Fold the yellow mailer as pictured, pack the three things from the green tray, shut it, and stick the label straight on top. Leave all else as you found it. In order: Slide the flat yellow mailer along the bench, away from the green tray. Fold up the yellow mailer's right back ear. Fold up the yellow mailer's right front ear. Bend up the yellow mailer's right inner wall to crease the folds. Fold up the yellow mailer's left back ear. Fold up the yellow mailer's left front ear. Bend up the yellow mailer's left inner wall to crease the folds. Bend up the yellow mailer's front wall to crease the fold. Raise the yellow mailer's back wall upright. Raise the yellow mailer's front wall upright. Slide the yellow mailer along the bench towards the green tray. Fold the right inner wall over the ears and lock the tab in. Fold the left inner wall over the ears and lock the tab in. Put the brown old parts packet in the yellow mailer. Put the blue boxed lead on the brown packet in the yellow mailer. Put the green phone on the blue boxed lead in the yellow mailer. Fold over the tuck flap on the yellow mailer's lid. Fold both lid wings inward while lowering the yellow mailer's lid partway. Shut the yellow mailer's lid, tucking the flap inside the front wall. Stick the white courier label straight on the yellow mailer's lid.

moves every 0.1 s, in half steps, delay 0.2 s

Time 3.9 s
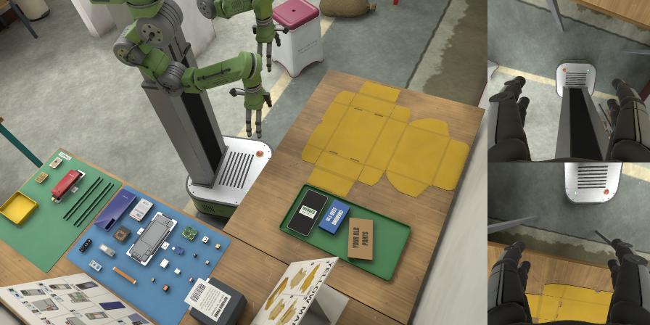C553 R468759486500600500530500595126t518426647i518574647m482574647r482426647e397717507 L481745555500600500470500405126t518574647i518426647m482426647r482574647e429710605

hold
B498502494
B494509480
B488517463
B483523449
L495498512 B481527441
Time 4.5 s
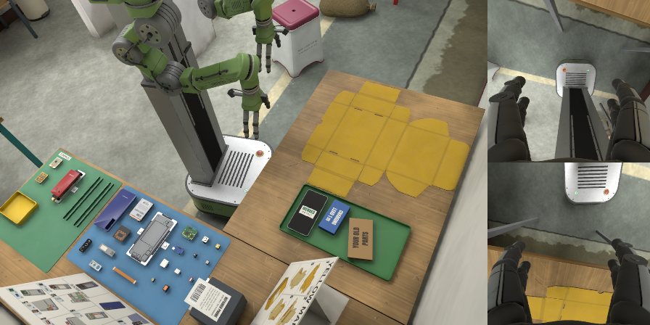C553 R462759485500600500536500593126t518426647i518574647m482574647r482426647e392717512 L480745554500600501465500406126t518574647i518426647m482426647r482574647e431710608

B481527441
R500498502 B483523448
B488517462
B494509479
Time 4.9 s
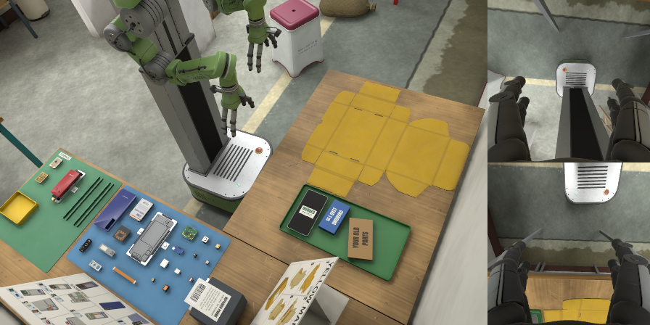C553 R446758491500600500550500587126t518426647i518574647m482574647r482426647e383717524 L474745556500600500451500413126t518574647i518426647m482426647r482574647e434710614

hold
hold
hold
hold
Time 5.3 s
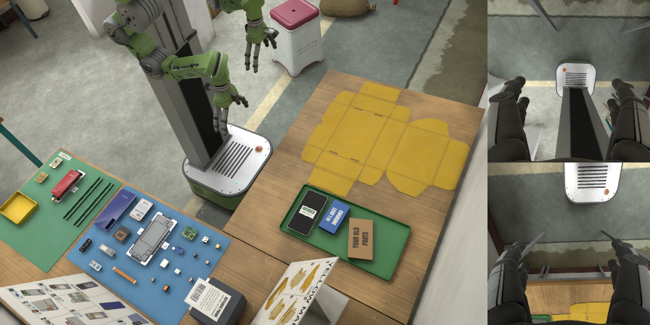C553 R442759491500600500554500584126t518426647i518574647m482574647r482426647e379717531 L473745555500600500446500416126t518574647i518426647m482426647r482574647e436710617

R498498506
hold
hold
hold
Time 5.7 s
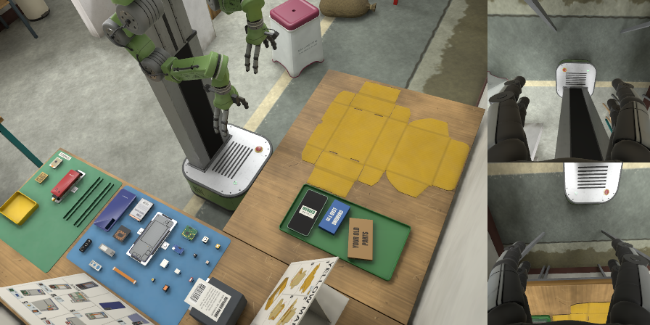C553 R441759491500600500554500584126t518426647i518574647m482574647r482426647e379717531 L473745555500600500446500416126t518574647i518426647m482426647r482574647e436710616

hold
R503508450477478509500t500503500i500497500m500497500r500503500e500498500 L544508509507498482500t500497500i500504500m500504500r500496500e507514490
R508516402455458517500t500509500i500491500m500491500r500509500e508494495 L587514520516498467500t500491500i500509500m500509500r500491500e511526481
R519508387446450523500t500512500i500488500m500488500r500511500 L603510525521498461500t500488500i500512500m500512500r500488500
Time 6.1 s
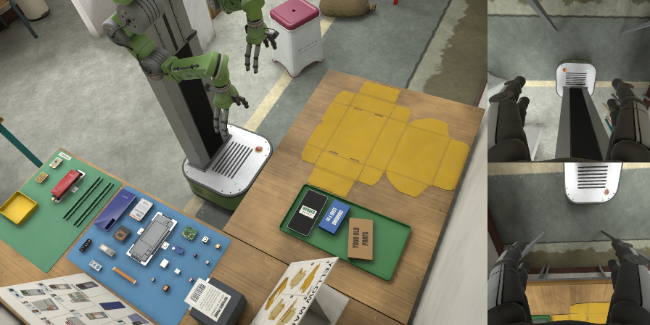C553 R442759490499600498552502585126t518426647i518574647m482574647r482426647e379717531 L474745555502600501446501416126t518574647i518426647m482426647r482574647e436710617

R525494389446448527500t500510500i500489500m500489500r500511500 L603504525521498459500t500490500i500511500m500511500r500489500
R531482396448448529500t500507500i500489500m500489500r500511500 L605498525521500457500t500493500i500511500m500511500r500489500
R538470402448450531500t500505500i500489500m500489500r500511500 L605490525521500457500t500494500i500511500m500511500r500489500
R546458409448450533500t500505500i500489500m500489500r500511500 L601482525523502455500t500495500i500511500m500511500r500489500
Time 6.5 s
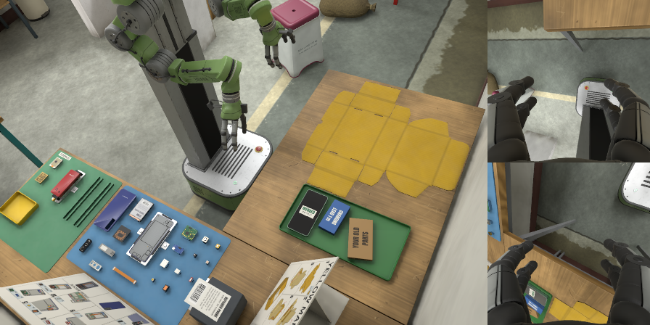C553 R445760465490590458514543589104t518439647i518560647m482560647r482440647e384717527 L497747561530594515452528417105t518561647i518440647m482440647r482560647e439715612

R551450417450450535500t500506500i500489500m500489500r500511500 L599474522523504455500t500494500i500511500m500511500r500489500
R559442428449452539500t500507500i500489500m500489500r500511500 L597464518523504455500t500493500i500511500m500511500r500489500
R566436436449454541500t500508500i500489500m500489500r500511500 L595456514525504456500t500492500i500511500m500511500r500489500
R572432446451456543500t500509500i500489500m500489500r500511500 L592446508527506456500t500491500i500512500m500512500r500488500
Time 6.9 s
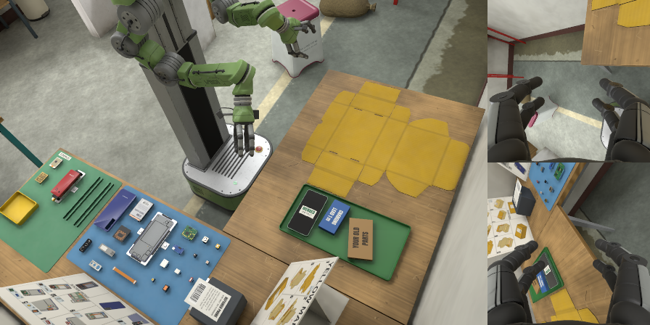C553 R456750444491566426469569565084t518447647i518547647m482547647r482453647e391719524 L521743566557577529464555425084t518553647i518453647m482453647r482547647e442719607

R577428455451458545500t500509500i500488500m500488500r500512500 L588440504529510456500t500491500i500512500m500512500r500488500
R582426465451460545500t500509500i500490500m500490500r500511500 L582434497529512456500t500491500i500510500m500510500r500490500
R588424476451462547500t500510500i500494500m500494500r500506500 L579430489531512458500t500491500i500505500m500505500r500495500
R591424486449464551500t500512499i500496499m500496499r500504499 L573426481533514458500t500488500i500503500m500503500r500497500
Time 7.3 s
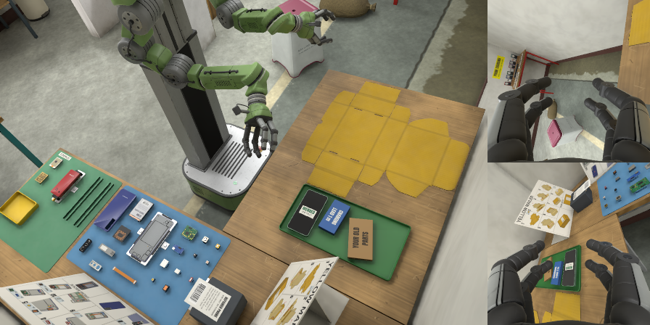C553 R472734432501534406430568524059t518458647i518533647m482533647r482467647e399720521 L541730567579548538482578440059t518542647i518467647m482467647r482533647e446722602

R593426494449466551500t500503500i500494499m500494499r500506499 L568424472533516460500t500497500i500506499m500506499r500494499
R596430502451470551500t500510497i500483495m500483495r500517495 L562424464535518462500t500489497i500519495m500519495r500481495
R598436508451472553500t500504500i500501500m500501500r500499500 L559426454536518462500t500496500i500500499m500500499r500500499
R599440514448472555500t500508499i500495499m500495499r500505499 L554428445538520464500t500497500i500495501m500495501r500505501
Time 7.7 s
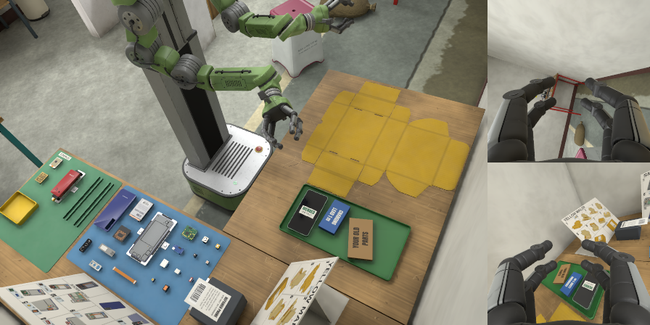C553 R493718428519502402409537483042t518468647i518526646m482526646r482474646e408720518 L558713562592514537502592461043t518532647i518474646m482474646r482526646e451724596

R599448520448474555500t500499501i500509502m500509502r500491502 L550432437540522467500
R599456524448478555500 L545438427542524471500
R597462526448478555500r500494501 L541446420544526473500
R595470526448480555500 L540456412546526477500
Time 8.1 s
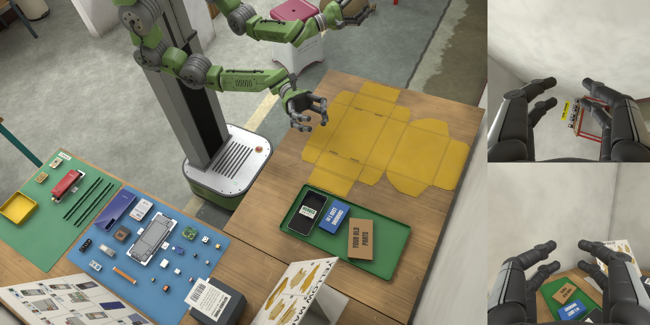C553 R515705432540479411409487462034t518474646i518524646m482524646r482476646e416718515 L570698548596481523522597488039t518528646i518473646m482473646r482527646e458724590

R591480526448482555500 L538466408545526479500
R587490526448482557500 L536476404547528483500
R583500523448484557500 L534490402551528487500
R577508519446486557500 L532504404553528489500
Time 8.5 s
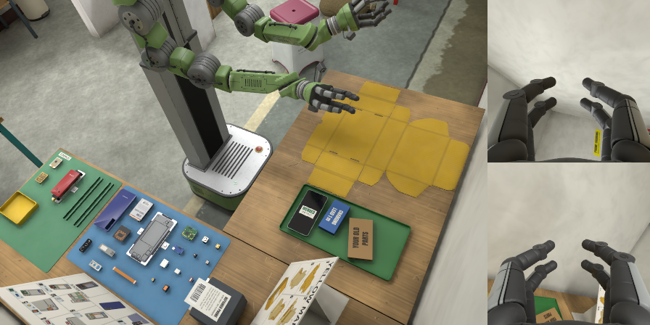C553 R537700437562469428430438466040t518472646i518528646m482528646r482472646e425716511 L579689528592462496538591514039t518528646i518473647m482473647r482527647e465722585

R573516515446486557500 L532518406553528493500
R565524510448486557500 L532530412554526497500
R556530504450486557500 L531540420554524499500
R540532499459488549500 L526544440548520503500
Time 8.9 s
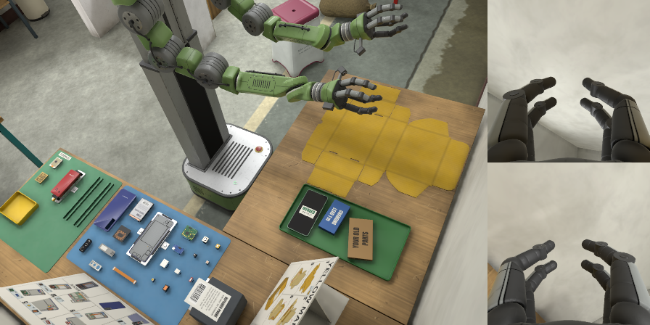C553 R557704442583477449471404496040t518472646i518528646m482528646r482472646e434712505 L587692503585465460550576542039t518528646i518473647m482473647r482527647e475718579

R526532494465492542500 L521544457540516507500
R520530493467492538500 L518542465538514506500
R519536489463488544500 L522554469542514509500
R517548481456486553500 L528570472549514511500
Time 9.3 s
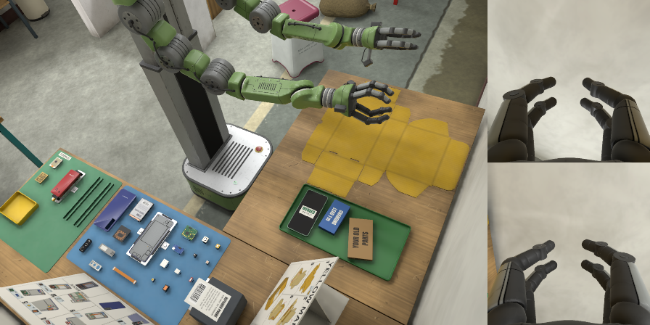C553 R565712440591494459504403523040t518472646i518528646m482528646r482472646e438718501 L593702491579483441555561557039t518528646i518473647m482473647r482527647e482714576

R508560468456486559500 L531580482555514514500
R499562460456486561500 L530580498557512516500
R483564453456486563500 L525582516555510520500e545440487
R469562448458486563500 L522580529555508520500
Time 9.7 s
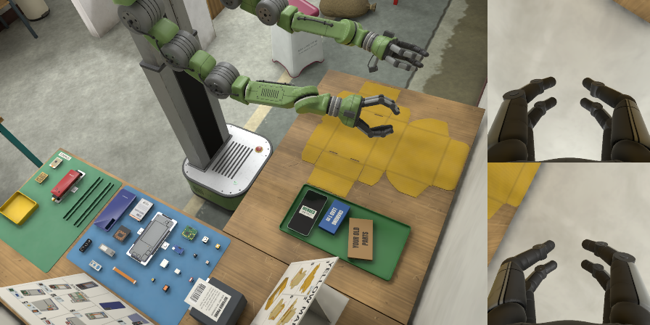C553 R567724435592517466534421551040t518472646i518528646m482528646r482472646e441715496 L599718487574511434557543570039t518528646i518473647m482473647r482527647e488706574

R454560443462484564500 L521576547555504522500
R442558438466482566500 L520570559555500522500
R426554433468482568500 L517562575555498522500
R416546432470484566500 L511554583555498522500
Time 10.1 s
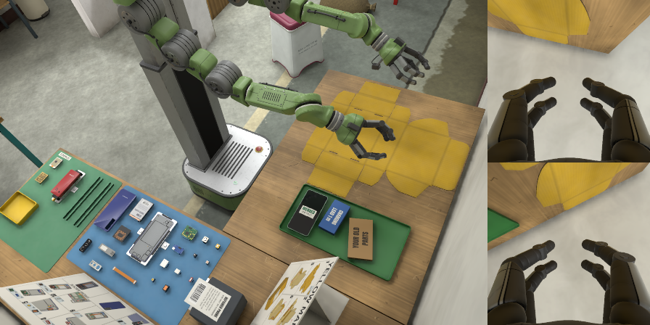C553 R560739423580549466554463576040t518472646i518528646m482528646r482472646e444708488 L604737495567548443555520581039t518528646i518473647m482473647r482527647e497694572

R439528456481490545500 L504532560537498516500
R475508486493496520500 L498510526
hold
hold
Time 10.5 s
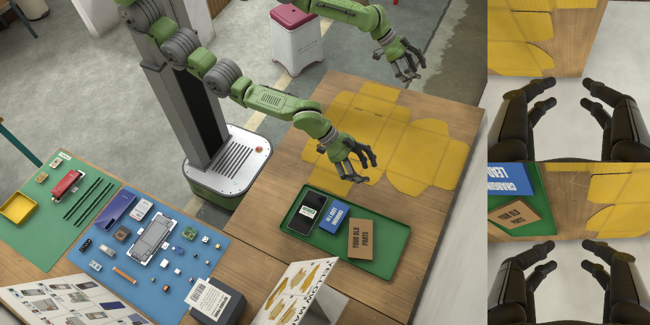C553 R546748411560570463553499585040t518472646i518528646m482528646r482472646e446700482 L607748509560571462553500585039t518528646i518473647m482473647r482527647e504684571

hold
L496496500
R496496504e504490496 Le494558502
hold
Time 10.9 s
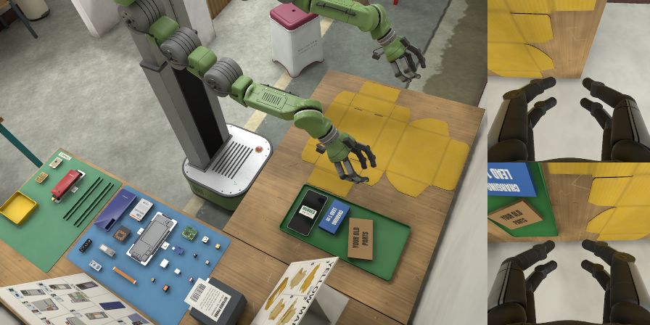C553 R546748411560571462553500585040t518472646i518528646m482528646r482472646e446699481 L607748509559571462553500585039t518528646i518473647m482473647r482527647e505684571

R496496506
hold
hold
R496498502
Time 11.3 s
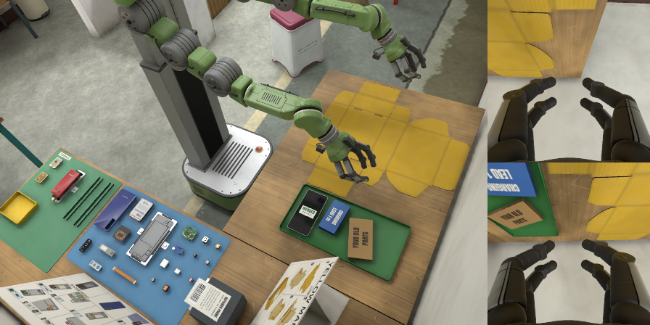C553 R545748411560571462553500585040t518472646i518528646m482528646r482472646e446699482 L607748509559571462553500585039t518528646i518473647m482473647r482527647e503692572

R496500502 L496500502
R496510502 L496510502e504508496
R496526502e502524498 L496526504e504524498
R496542504e504540496 L498542504e504540496
R498548502e504546496 L498548502e504548496
